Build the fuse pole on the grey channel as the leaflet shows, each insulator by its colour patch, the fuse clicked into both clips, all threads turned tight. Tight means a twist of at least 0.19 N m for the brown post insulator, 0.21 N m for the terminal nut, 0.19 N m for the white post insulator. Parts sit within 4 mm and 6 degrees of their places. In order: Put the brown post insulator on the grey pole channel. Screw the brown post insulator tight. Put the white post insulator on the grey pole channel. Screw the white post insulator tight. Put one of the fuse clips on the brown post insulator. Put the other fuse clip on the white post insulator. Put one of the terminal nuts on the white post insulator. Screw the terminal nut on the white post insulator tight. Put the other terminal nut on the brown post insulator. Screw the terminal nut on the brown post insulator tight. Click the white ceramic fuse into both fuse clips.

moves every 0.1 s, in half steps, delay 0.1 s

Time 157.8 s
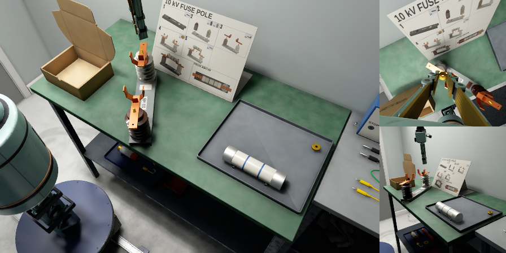C553 R448668487502600499542499409026e392488443

R493574508
R499556503504500503500
R497526499
R499508498
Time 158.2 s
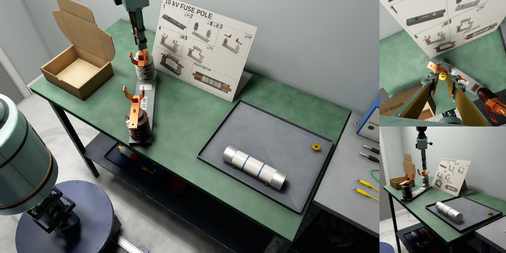C553 R447679488499600500543501410026e400494449

hold
hold
hold
hold
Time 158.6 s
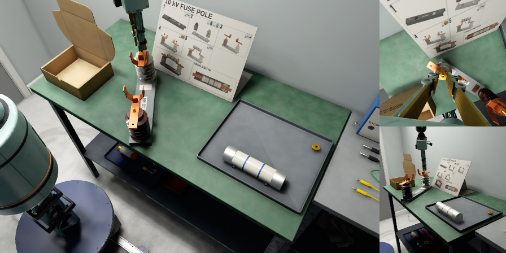C553 R447679488500600501543501410026e400494449

hold
R500504500
R500508500
R499510498499500498500
R497510499
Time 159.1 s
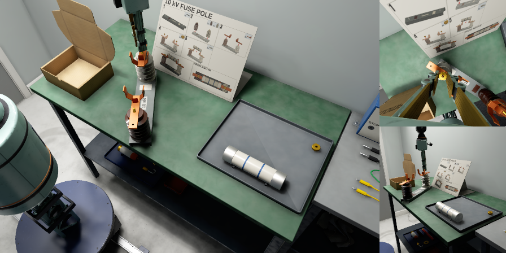C553 R447681488500600500543500410026e400495450

R497512499
R500514500
R500514500
R500514500
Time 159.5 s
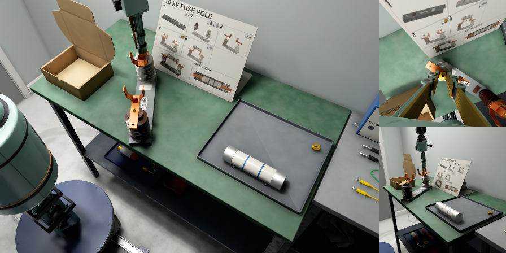C553 R446683488500600500543500410026e402496451

R500514500
R500512500
hold
hold
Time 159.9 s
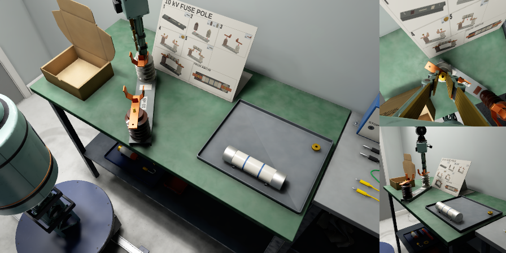C553 R447685488501600500543500410025e403497452

R500506500498534501500
R500506500500568500500
R500506500500584500500
R499506498500586500500
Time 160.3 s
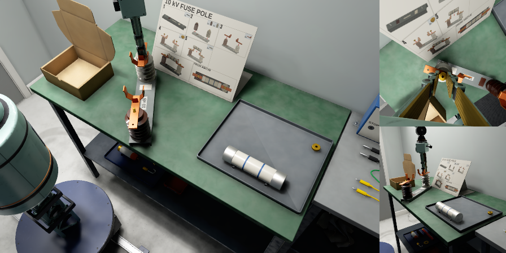C553 R447685488501600500506500400025e403497452

R499506498500586500500
R499506498500586500500
R499506498501586502500
R499506498500586500500
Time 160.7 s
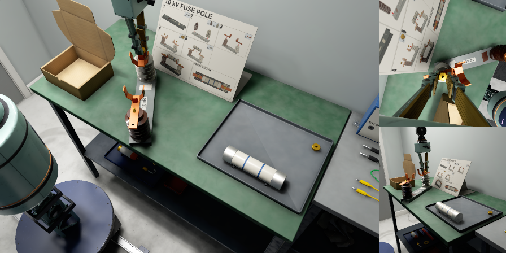C553 R447685488500600500447500415025e403497452

R499506498500586500500
R499506498500586500500
R499506498500586500500
R499506498500586500500
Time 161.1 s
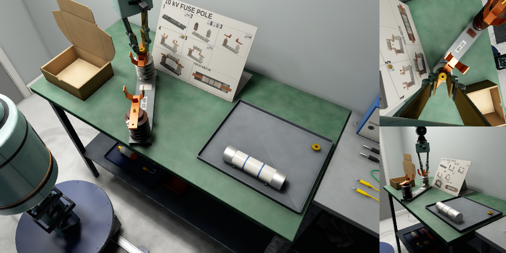C553 R447685488500600500408500461025e403497452

R499504498500586500500
R499504498500586500500
R499504498500584500500
R499504498500584500500
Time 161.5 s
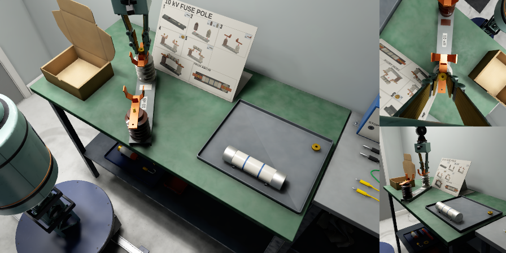C553 R447685488500600500402500521025e403497452

R496504497500586500500
R496504497500586500500
R496504497500586500500
R497504499500586500500
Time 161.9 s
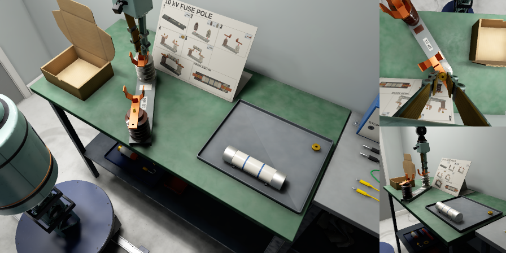C553 R447685488501600500432501574025e403497452

R497504499501586502500
R497504499501586502500
R497504499500586500500
R497504499500586500500
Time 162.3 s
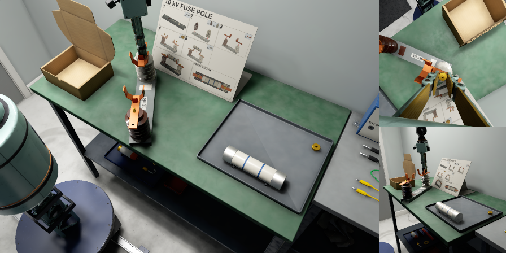C553 R447685488501600500488500599025e403497452

R497504499501586502500
R497504499501586502500
R497504499500586500500
R497502499500586500500
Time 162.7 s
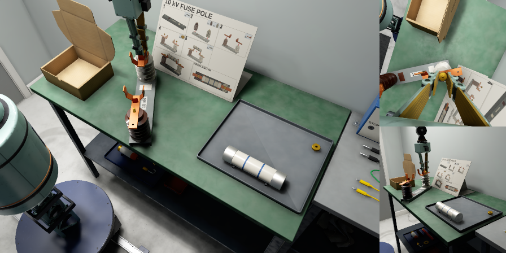C553 R447685488500600500547500588025e403497452

R497502499500586500500
R497502499500586500500
R497502499500586500500
R497502499502586499500
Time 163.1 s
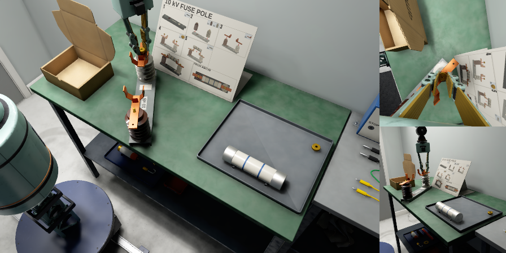C553 R447685488500600499590500544025e403497452

R497502499502586499500
R497502499500586500500
R498502501500586500500
R498502501500584500500
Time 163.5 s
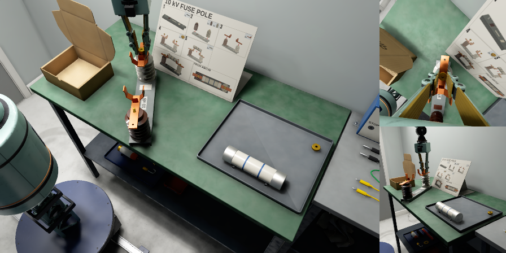C553 R447685488500600500599500484025e403497452

R498502501500584500500
R498502501500574500510
R498502501500546500509
hold
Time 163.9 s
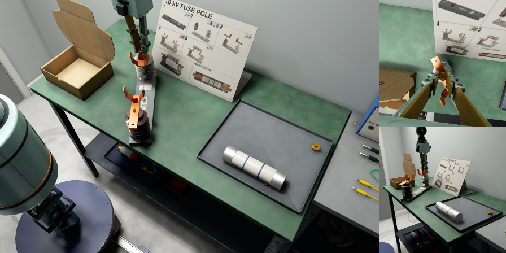C553 R447685488500600500579500439025e403497452

hold
R499500498
hold
hold
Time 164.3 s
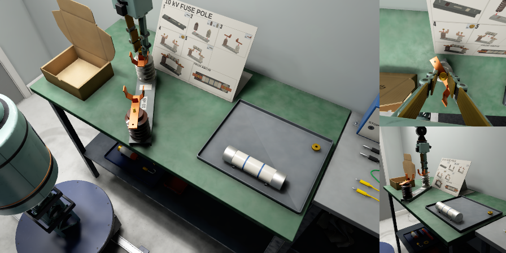C553 R446686488500600499579500439034e403497453

hold
R500500500500466500500
R500500500500434500500
R500498500500418500500
R500498500500416500500
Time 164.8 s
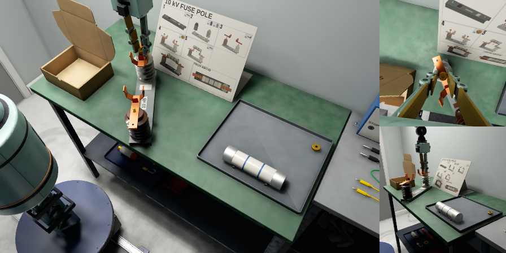C553 R446686488500600500594500465034e403497452

R500500500500416500500
R500500500500418500500
R500500500500418500500
R500498500500416500500
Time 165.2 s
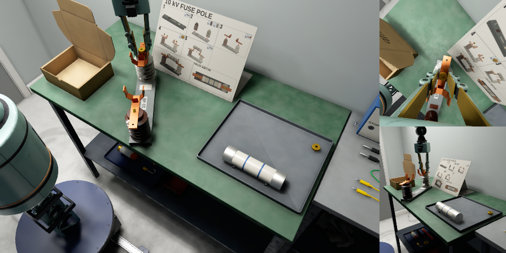C553 R446685488501600500597500525034e403497452

R500500500500418500500
R500500500500418500500
R500500500500418500500
R503500501498416501500
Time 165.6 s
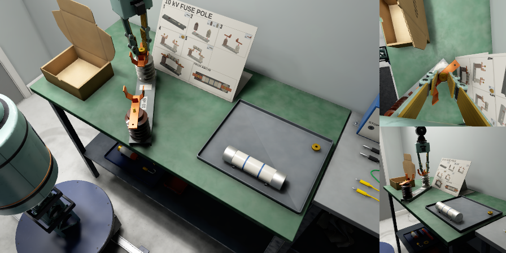C553 R446685488501600500566500575034e403497452

R502500499498418501500
R500500500500418500500
R500498500500418500500
R500498500500418500500
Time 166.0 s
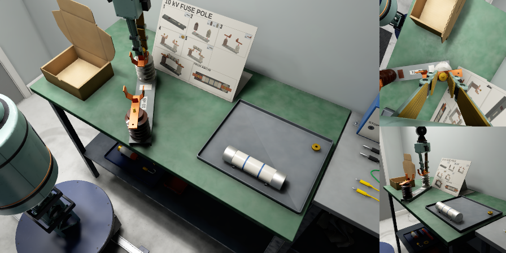C553 R446685488500600500511500599034e403497452

R500500500500418500500
R500500500500418500500
R500500500500416500500
R500500500500416500500
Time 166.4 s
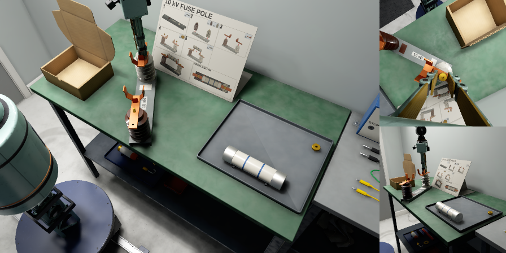C553 R447685488500600500453500588034e403497452

R500498500500418500500
R500498500500418500500
R500500500498418501500
R500500500498418501500
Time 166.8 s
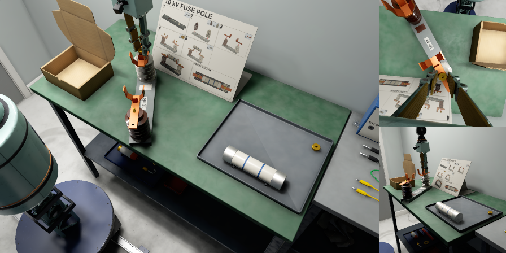C553 R447685488500600500411500546034e403497452

R500500500500418500500
R500500500500422500500
R500500500500450500500
hold
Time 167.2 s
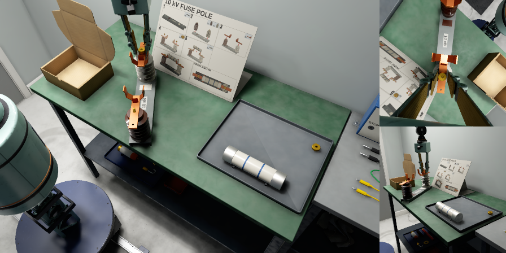C553 R447685488500600500400500491034e403497452

hold
R500500500500502500480
hold
hold
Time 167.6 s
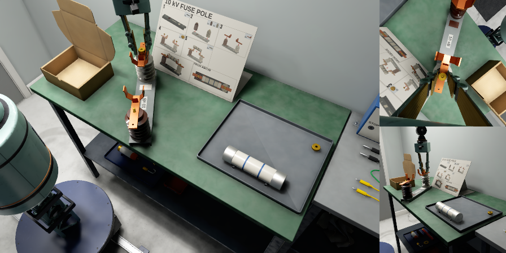C553 R446685488500600500401500488034e403497452

hold
hold
hold
R500500500500504500500
R500500500500532500500
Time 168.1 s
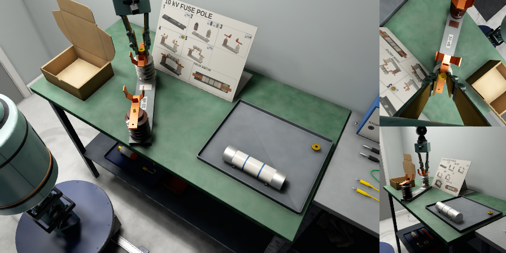C553 R447685488500600500401500488025e403497452

R500500500500564500500
R500500500500580500500
R500500500500584500500
R500500500500584500500
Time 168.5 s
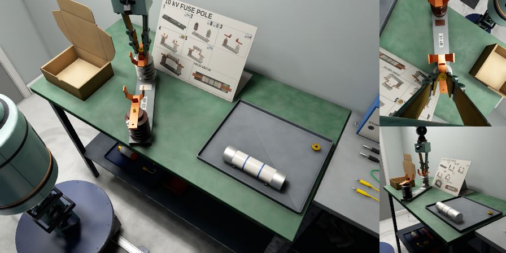C553 R447685488500600500406500533025e403497452

R500500500500582500500
R500500500500582500500
R500500500499582498500
R500500500499582498500
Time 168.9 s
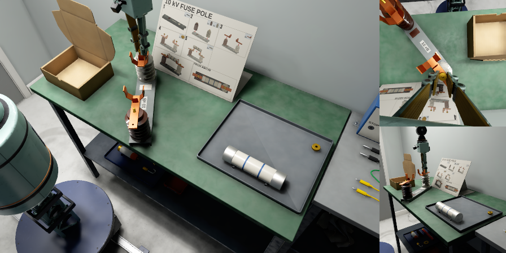C553 R447685488500600500441500581025e403497452

R500500500500582500500
R500500500500582500500
R500500500500584500500
R500500500500582500500
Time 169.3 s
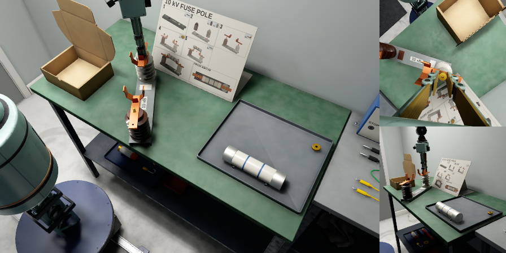C553 R447685488500600500497500600025e403497452

R499500498500582500500
R499500498500582500500
R499500498500584500500
R499500498500584500500
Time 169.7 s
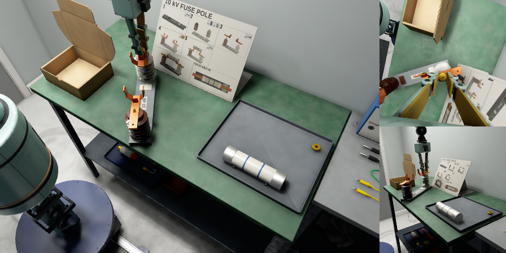C553 R447685488500600500554500584025e403497452

R499500498500582500500
R499500498500582500500
R499500498500582500500
R499500498500582500500
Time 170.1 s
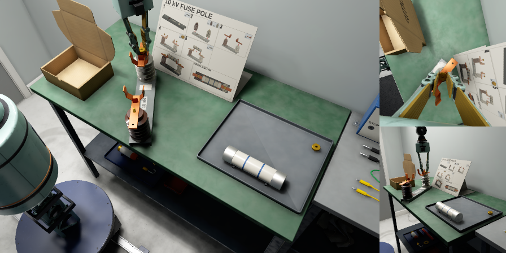C553 R447685488500600500592500539025e403497452

R499500498500584500500
R499500498500584500500
R499500498500582500500
R499500498500582500500
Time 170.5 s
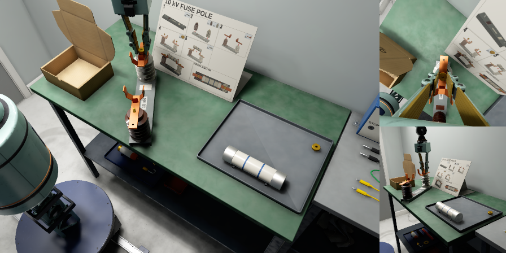C553 R447685488500600500598500479025e403497452

R499500498500576500510
R499500498500550500509
hold
hold
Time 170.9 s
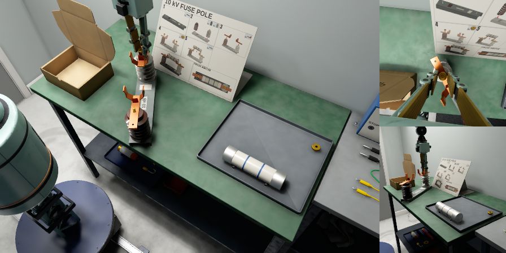C553 R447685488500600500579500439034e403497452

hold
hold
R500500500500466500500
R500500500500434500500
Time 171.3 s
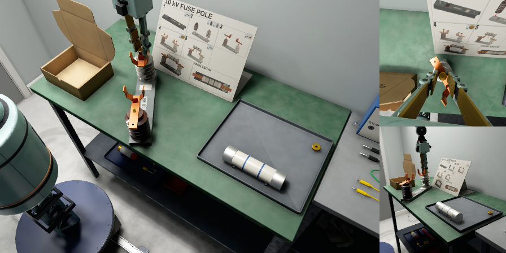C553 R447685488500600500584500446034e403497452

R500500500500418500500
R500500500500416500500
R500500500500416500500
R500500500500416500500
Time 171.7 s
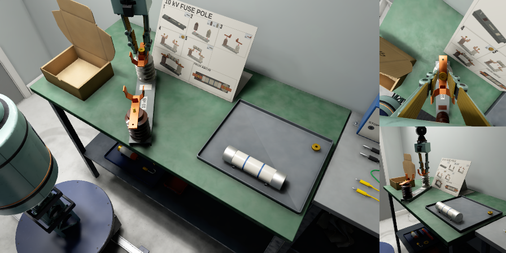C553 R447685488500600500600500503034e403497452

R500498500500416500500
R500498500500418500500
R500500500500418500500
R500500500500418500500
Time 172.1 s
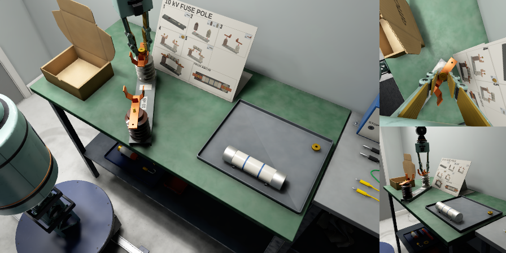C553 R447685488500600500580500560034e403497452

R500500500500418500500
R500500500500418500500
R500500500500418500500
R500500500500416500500
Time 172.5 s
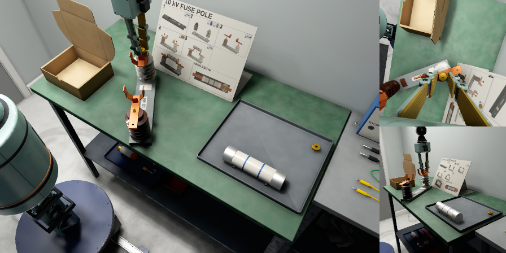C553 R447685488500600500533500595034e403497452

R500500500500416500500
R500500500499418498500
R500500500499418498500
R500498500500418500500
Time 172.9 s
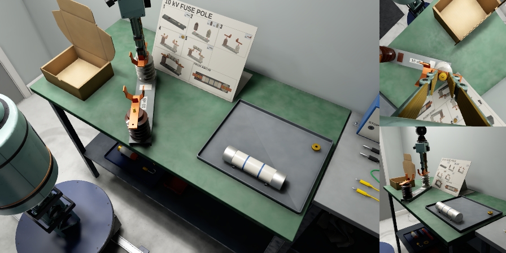C553 R447685488501600500473500596034e403497452

R500500500498418501500
R500500500498418501500
R498500501500416500500
R500500500500418500500
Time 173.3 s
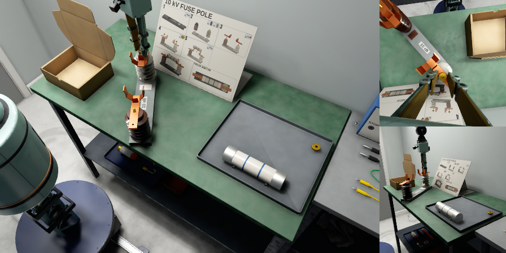C553 R446685488500600500423500564034e403497452

R500500500500418500500
R500500500500418500500
R502500499500418500500
R500500500500418500500
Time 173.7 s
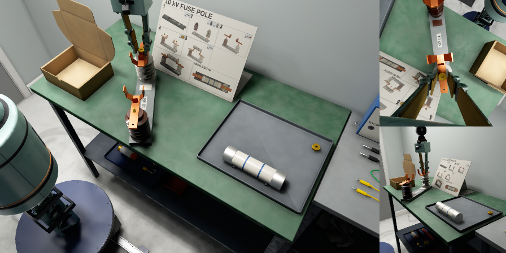C553 R447685488500600500400500509034e403497452

R500500500500418500500
R500500500500416500500
R500500500500416500500
R500500500500418500500
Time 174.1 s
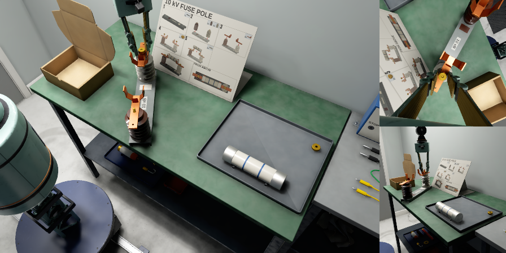C553 R447685488500600500413500450034e403497452

R500500500500418500500
R500500500500418500500
R500500500500418500500
R500500500500418500500
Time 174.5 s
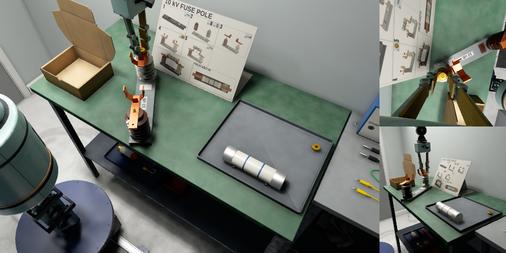C553 R447685488500600500456500410034e403497452

R500498500500416500500
R500500500500416500500
R500500500500438500500
R500500500500472500500
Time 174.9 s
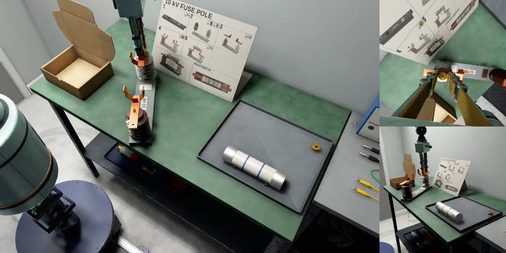C553 R447685488500600500511500401034e403497452

R500500500500494500500
R500500500500500500480
R500500500
hold
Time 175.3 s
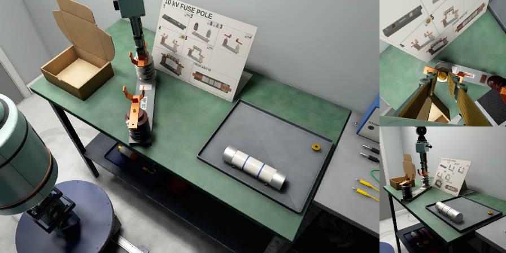C553 R447685488500600500514500401026e403497452

hold
hold
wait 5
R499498498500534500500
R499498498500568500500
